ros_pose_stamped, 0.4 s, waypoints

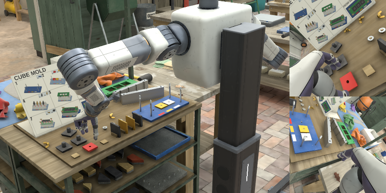R 395 -377 204, 0 0 -100, 74 67 0, 96, tips 15 -11 123, 23 106 124, 6 106 125, -10 40 66, -21 39 59. L 350 385 88, 0 0 -100, -100 -3 0, 61, tips 15 -9 125, 24 -84 126, 6 -85 126, -10 -40 66, -21 -39 59. Base. Camera -837 1092 861, 69 -59 -41, -67 -75 -4
right_pose: {position: {x: 0.3951, y: -0.3767, z: 0.2041}, orientation: {x: -0.405, y: -0.914, z: 0.000, w: 0.001}}
right_gripper: {position: 0.0960}
right_thumb: {thumb_x: 0.0150, thumb_y: -0.0112, thumb_z: 0.1230}
right_index: {index_x: 0.0232, index_y: 0.1055, index_z: 0.1243}
right_middle: {middle_x: 0.0059, middle_y: 0.1055, middle_z: 0.1253}
right_ring: {ring_x: -0.0098, ring_y: 0.0398, ring_z: 0.0662}
right_little: {little_x: -0.0211, little_y: 0.0393, little_z: 0.0594}
left_pose: {position: {x: 0.3495, y: 0.3853, z: 0.0884}, orientation: {x: -0.716, y: 0.698, z: 0.000, w: 0.002}}
left_gripper: {position: 0.0606}
left_thumb: {thumb_x: 0.0152, thumb_y: -0.0089, thumb_z: 0.1245}
left_index: {index_x: 0.0240, index_y: -0.0844, index_z: 0.1256}
left_middle: {middle_x: 0.0060, middle_y: -0.0846, middle_z: 0.1259}
left_ring: {ring_x: -0.0097, ring_y: -0.0405, ring_z: 0.0662}
left_little: {little_x: -0.0210, little_y: -0.0386, little_z: 0.0591}
base: {forward: 0.0000, left: 0.0000, turn_left: 0.000}

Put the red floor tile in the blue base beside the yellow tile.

right_pose: {position: {x: 0.3958, y: -0.3767, z: 0.2037}, orientation: {x: -0.405, y: -0.914, z: 0.000, w: 0.001}}
right_thumb: {thumb_x: 0.0149, thumb_y: -0.0120, thumb_z: 0.1231}
right_index: {index_x: 0.0231, index_y: 0.1056, index_z: 0.1243}
right_middle: {middle_x: 0.0059, middle_y: 0.1053, middle_z: 0.1253}
right_ring: {ring_x: -0.0099, ring_y: 0.0398, ring_z: 0.0661}
right_little: {little_x: -0.0209, little_y: 0.0393, little_z: 0.0594}
left_pose: {position: {x: 0.3518, y: 0.3911, z: 0.0329}, orientation: {x: -0.719, y: 0.695, z: -0.001, w: 0.001}}
left_gripper: {position: 0.0605}
left_thumb: {thumb_x: 0.0153, thumb_y: -0.0091, thumb_z: 0.1245}
left_index: {index_x: 0.0240, index_y: -0.0851, index_z: 0.1256}
left_middle: {middle_x: 0.0060, middle_y: -0.0854, middle_z: 0.1259}
left_ring: {ring_x: -0.0098, ring_y: -0.0403, ring_z: 0.0659}
left_little: {little_x: -0.0216, little_y: -0.0389, little_z: 0.0584}
base: {forward: 0.0000, left: 0.0002, turn_left: 0.000}
